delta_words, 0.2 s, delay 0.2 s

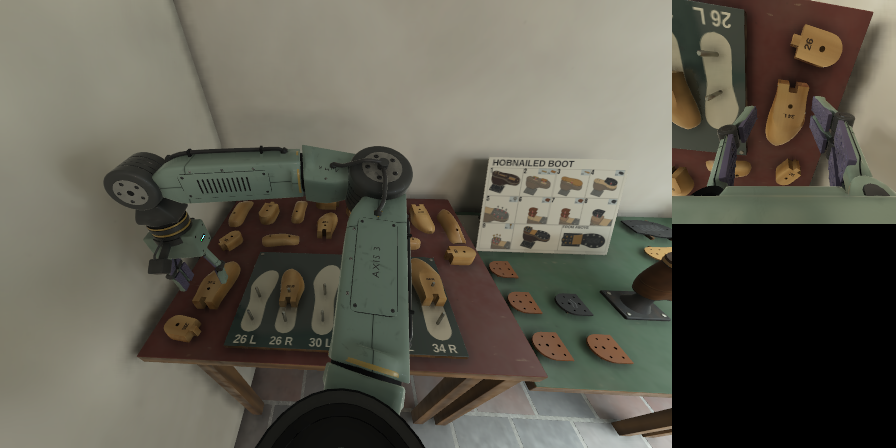R -295 426 310, 1 100 0, -100 1 -8, 69. Base. Camera 1351, 0 65 76, 100 0 0

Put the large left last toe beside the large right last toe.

R left 10 down 17 away 1 tipaway 0 B500500500
